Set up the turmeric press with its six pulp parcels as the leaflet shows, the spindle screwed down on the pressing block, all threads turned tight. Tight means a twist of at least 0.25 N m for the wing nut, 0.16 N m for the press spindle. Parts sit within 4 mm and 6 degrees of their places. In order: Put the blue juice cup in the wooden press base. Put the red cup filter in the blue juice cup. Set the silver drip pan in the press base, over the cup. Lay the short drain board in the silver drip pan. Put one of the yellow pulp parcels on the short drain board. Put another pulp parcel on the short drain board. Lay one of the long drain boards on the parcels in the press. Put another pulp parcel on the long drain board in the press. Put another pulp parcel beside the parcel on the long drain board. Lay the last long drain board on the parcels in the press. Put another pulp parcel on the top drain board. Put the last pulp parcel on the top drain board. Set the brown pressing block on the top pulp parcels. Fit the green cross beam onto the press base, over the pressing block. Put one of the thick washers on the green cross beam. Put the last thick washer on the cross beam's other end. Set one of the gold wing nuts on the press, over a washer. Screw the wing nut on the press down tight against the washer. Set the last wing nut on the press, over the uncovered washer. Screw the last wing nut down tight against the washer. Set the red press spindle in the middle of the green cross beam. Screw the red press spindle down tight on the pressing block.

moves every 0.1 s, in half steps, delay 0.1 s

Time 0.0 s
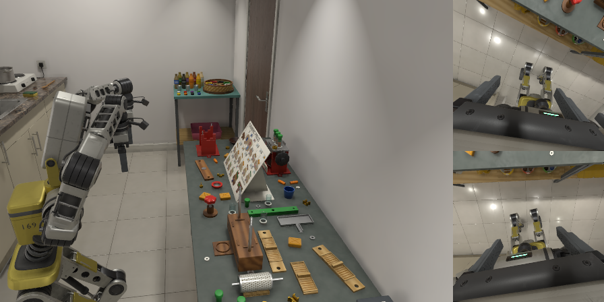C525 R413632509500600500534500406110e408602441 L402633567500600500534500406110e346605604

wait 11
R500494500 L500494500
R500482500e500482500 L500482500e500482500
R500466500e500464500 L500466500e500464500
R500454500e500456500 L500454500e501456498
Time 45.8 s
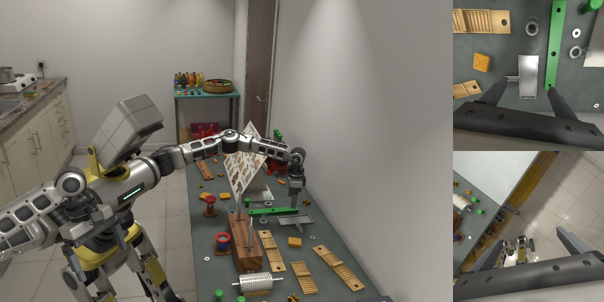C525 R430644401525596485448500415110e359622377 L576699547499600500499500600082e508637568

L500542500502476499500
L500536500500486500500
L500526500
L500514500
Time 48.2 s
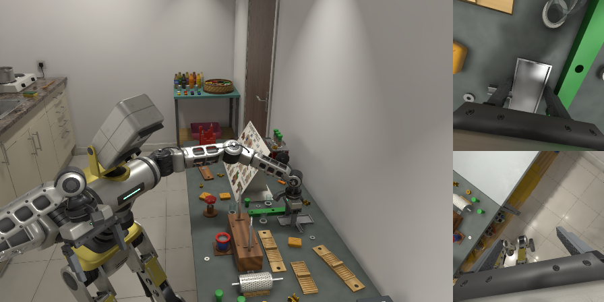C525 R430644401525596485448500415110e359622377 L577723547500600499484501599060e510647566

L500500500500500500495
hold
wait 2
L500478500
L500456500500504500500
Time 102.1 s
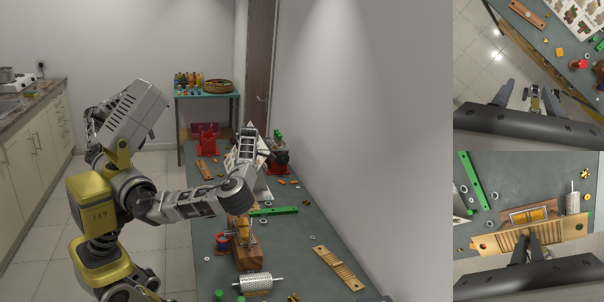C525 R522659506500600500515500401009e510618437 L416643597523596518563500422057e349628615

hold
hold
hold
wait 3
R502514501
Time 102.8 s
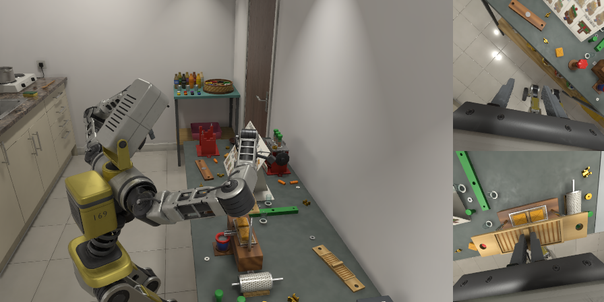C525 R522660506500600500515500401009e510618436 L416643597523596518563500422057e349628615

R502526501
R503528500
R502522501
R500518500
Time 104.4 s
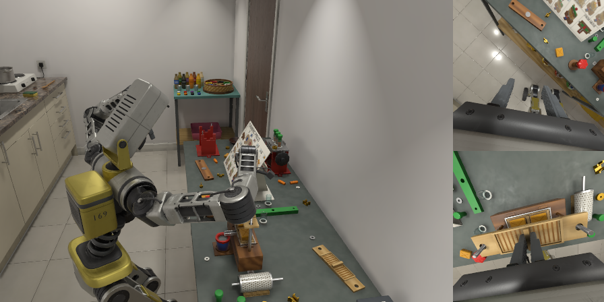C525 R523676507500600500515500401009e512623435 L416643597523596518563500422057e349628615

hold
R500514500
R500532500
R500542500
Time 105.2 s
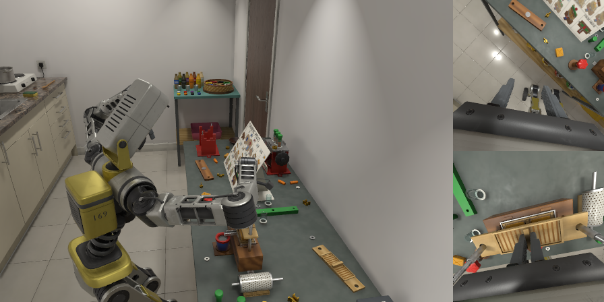C525 R523689506500600500515500401009e513628435 L416643597523596518563500422057e349628615

R500536500
R500528500
R500518500e500498503
R500508500
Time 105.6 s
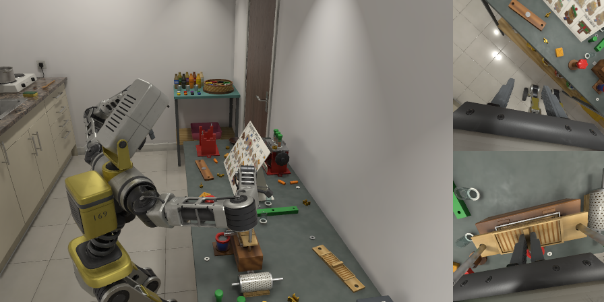C525 R523696506500600500515500401009e514630436 L416643596523596518563500422057e349628615

hold
hold
R500502500498500499515
hold
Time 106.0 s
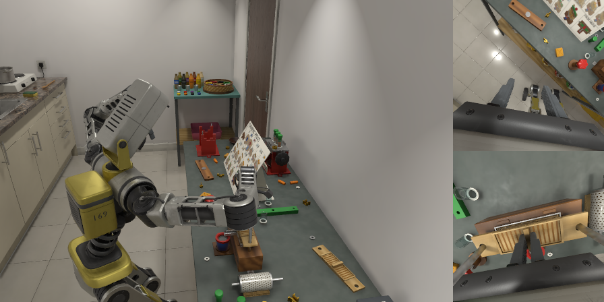C525 R523696507501600500515500401024e514629436 L416643596523596518563500422057e349628615

hold
hold
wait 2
R500478500
R499454502500500500540
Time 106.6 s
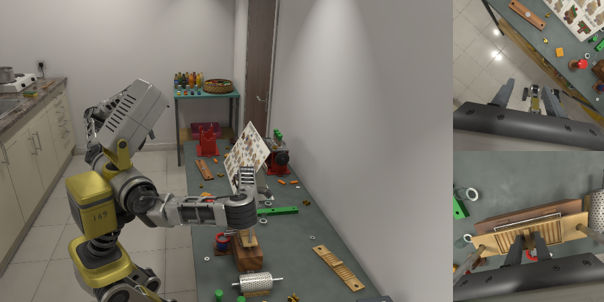C525 R523696506501600499515499401024e514629436 L416643597523596518563500422057e349628615

R493436505500500500540
R484434513500500500540
R468456530
R449486546e506472541
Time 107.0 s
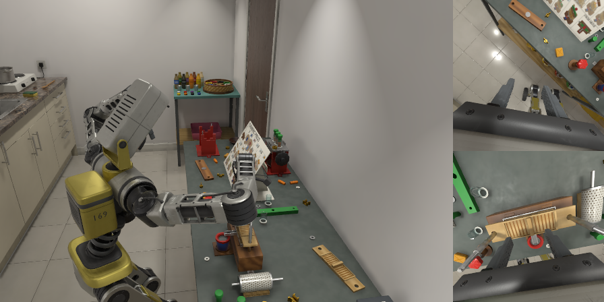C525 R520682509501600500515500401066e513626436 L416643596523596518563500422057e349628615

R436504556500508500500e507472558
R434512559500520500500e507474565
R441514553502528501500e503480559
R453510542502534501500
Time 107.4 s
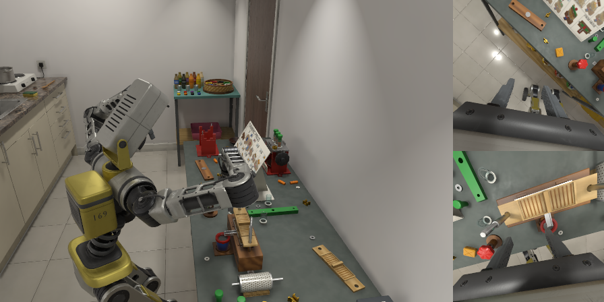C525 R505684522501600499502499400066e514619452 L416643597523596518563500423057e349628615

R463508532502536501500
R470508527500536500500
R471506526500536500500
R471506526502538501500
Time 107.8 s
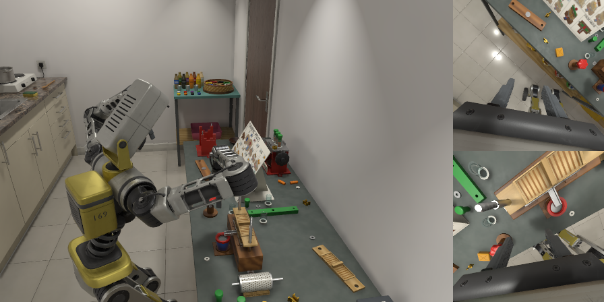C525 R498685529501600499474499403066e514616461 L416643597523596518563500422057e349628615

R470506527502538501500
R470506527500536500500
R470506527500536500500e490482538
R471506526500536500500
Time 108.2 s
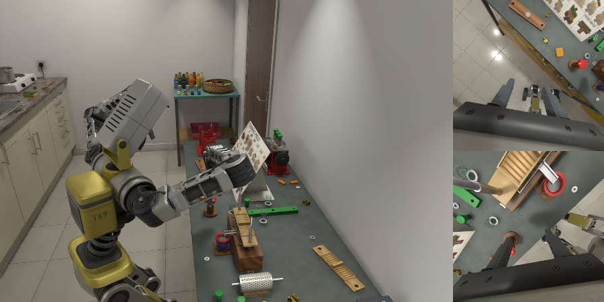C525 R491687535500600499448499415066e512613469 L416643597523596518563500422057e349628615

R471506526500536500500
R471506526500536500500
R471506526502536501500
R473506527503536500500
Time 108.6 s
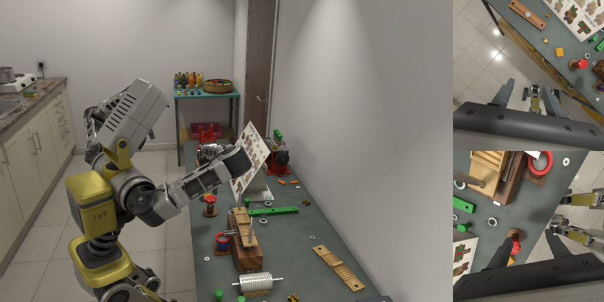C525 R485688541500600499427499432066e510611477 L416643597523596518563500423057e349628615

R476506529501536498500
R480506530500536500500
R483508533500536500500e481492536
R488508534500536500500e481492536
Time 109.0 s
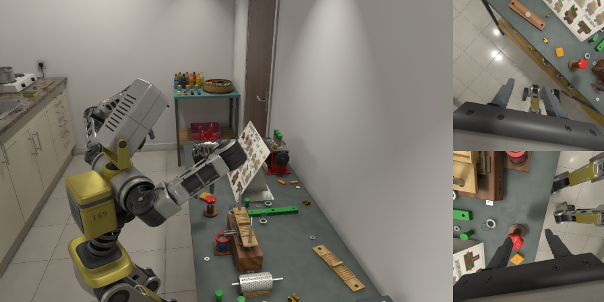C525 R480690548500600500411500455066e506609486 L416643596523596518563500423057e349628615

R494508536500536500500e485496531
R498508537502536501500
R500508538502536501500
R500508538500536500500
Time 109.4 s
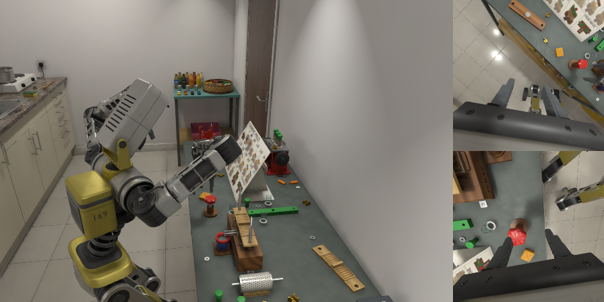C525 R479691555500600500402500479066e503609491 L416643596523596518563500422057e349628615

R500508538500536500500
R501508540500536500500
R501508540501536498500
R501508540501536498500
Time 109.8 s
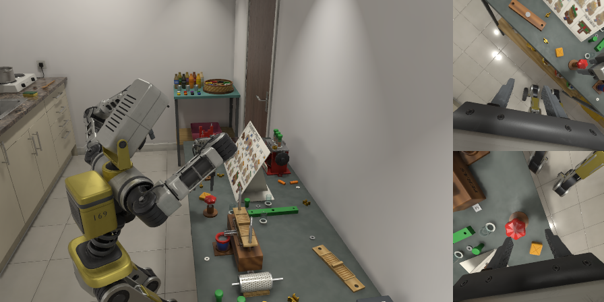C525 R479693565500600500401500510066e499611501 L416643596523596518563500422057e349628615

R500508541500536500500
R501510547500536500500
R500512560500534500500
R500516572500528500500
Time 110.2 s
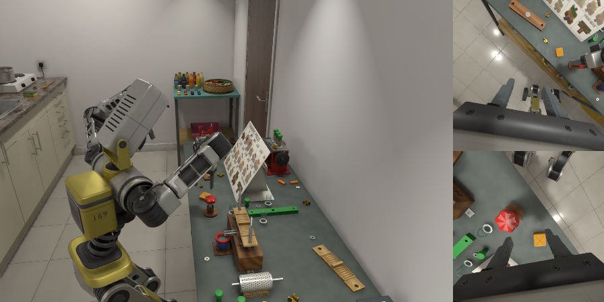C525 R479695576500600499407500537066e494615510 L416643596523596518563500422057e349628615

R502518577501516498500
R500522570503506500500
R501538550
R503552528e493556525
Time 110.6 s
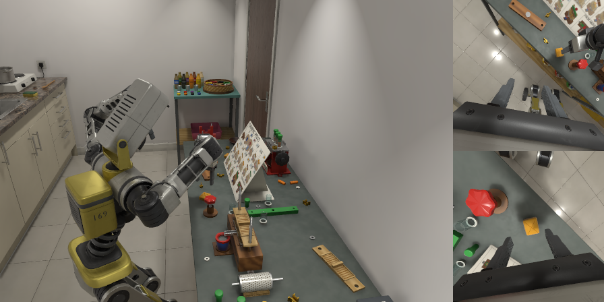C525 R479700589500600500410500544066e488624519 L416643597523596518563500423057e349628615

R501546511e503544513
R500532503e502524507
R500516500e503512503
hold
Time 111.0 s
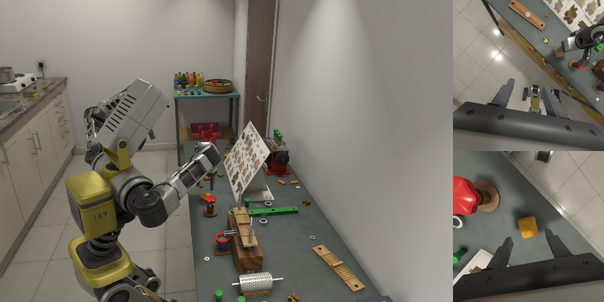C525 R479709592500600500410500544066e487633523 L416643596523596518563500422057e349628615

R500500500500500500500
hold
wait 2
R498520499
R495540496
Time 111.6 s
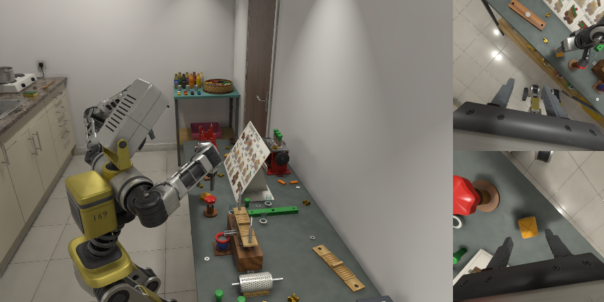C525 R479709592500600500410500544066e487633523 L416643597523596518563500422057e349628615

R495550496
R498548496e506536502
R498540499e506534499
R501528498e503522500
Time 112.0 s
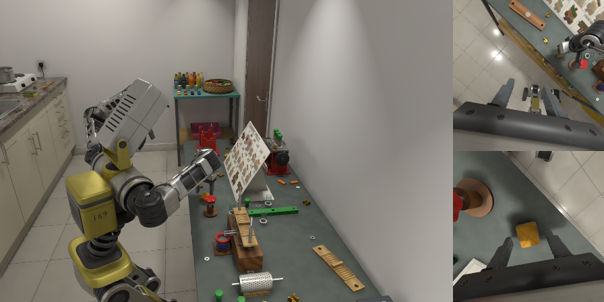C525 R479719591500600500410500544066e487639523 L416643597523596518563500422057e349628615

R500514500
hold
hold
R500500500500500500497
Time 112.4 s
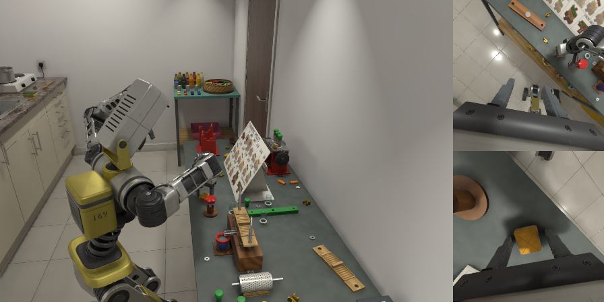C525 R479723591500600500410500544066e488643524 L416643596523596518563500422057e349628615

R500500500500500500496
R500500500500500500497
hold
R500500500500500500497
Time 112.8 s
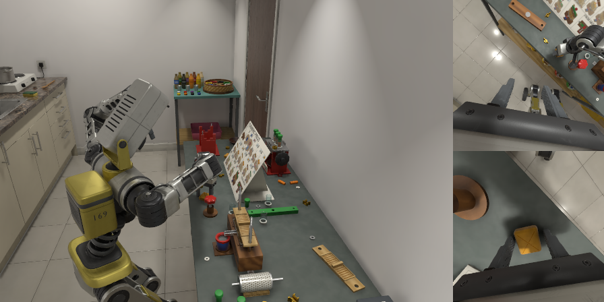C525 R479723591500600500410500544060e488643524 L416643596523596518563500422057e349628615

hold
R500500500500500500497
hold
R500500500500500500497
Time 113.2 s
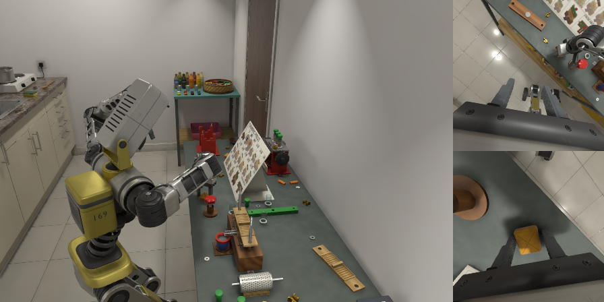C525 R479723591500600500410500544054e487643524 L416643596523596518563500422057e349628615

hold
R500500500500500500497
hold
R500500500500500500497
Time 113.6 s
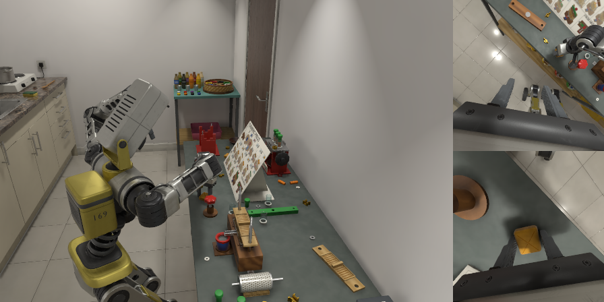C525 R479723591500600500410500544048e487643524 L416643596523596518563500422057e349628615

hold
R500500500500500500497
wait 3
R500480500
R500456500500498500500
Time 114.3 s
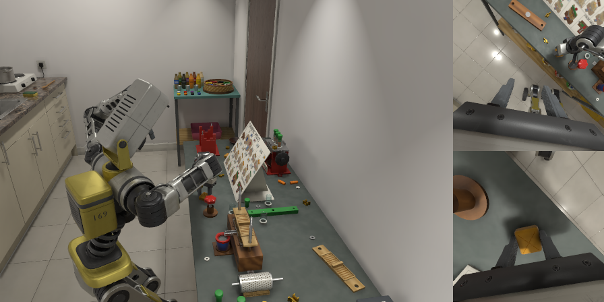C525 R479722591500600500410500544044e488642523 L416643597523596518563500422057e349628615

R502430501500494500500
R501414496500490500500
R499412473500488500500
R500422449500484500500
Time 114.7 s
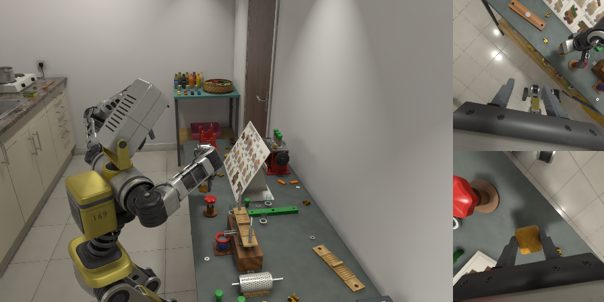C525 R479706590500600500408500539044e491631519 L416643597523596518563500422057e349628615

R502444424500484500500
R500464408499484502500
R501476400497486500500
R502482399498486499500
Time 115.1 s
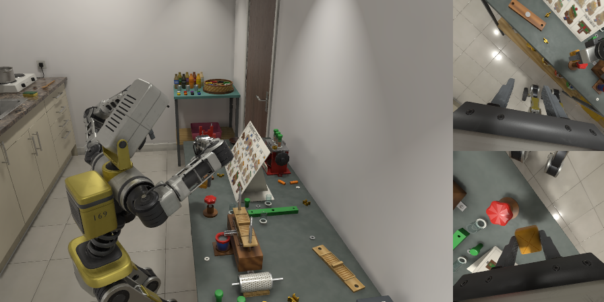C525 R479695575500600501404500529044e499621508 L416643597523596518563500422057e349628615

R504486397499486502500
R509486397499486502500e532474413
R521486401499486502500e529478407
R533488403497486500500
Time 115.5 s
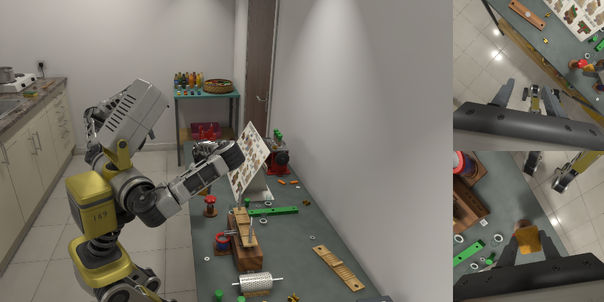C525 R481691550500600501401500517044e509613484 L416643597523596518563500422057e349628615

R544488407497486500500
R555488413499486502500
R564488421500486500500
R569488425498486499500
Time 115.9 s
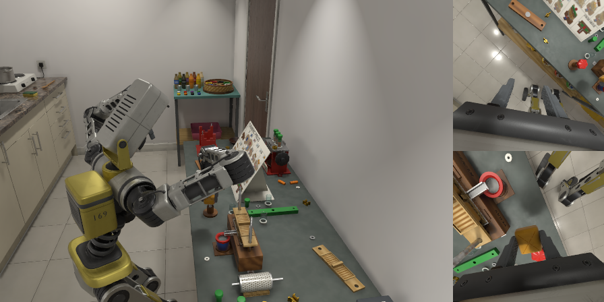C525 R489688532500600500400500508044e513614466 L416643597523596518563500422057e349628615

R572488427498486499500e499520409
R574488428499486502500e494522412
R575488430499486502500
R574488431498488499500
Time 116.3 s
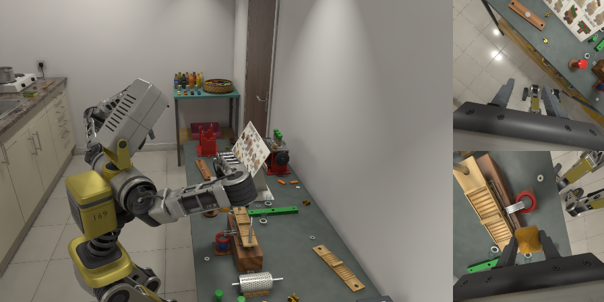C525 R505685516500600501400500497044e513619445 L416643597523596518563500422057e349628615

R567490436498488499500
R558492444498490499500
R544496459498492499500
R530504473500494500500
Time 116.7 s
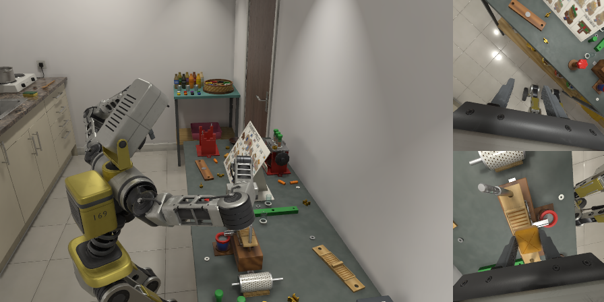C525 R521683501500600500401500487044e510627429 L416643596523596518563500422057e349628615

R516514487
R505518497
R500512500498500499500
hold
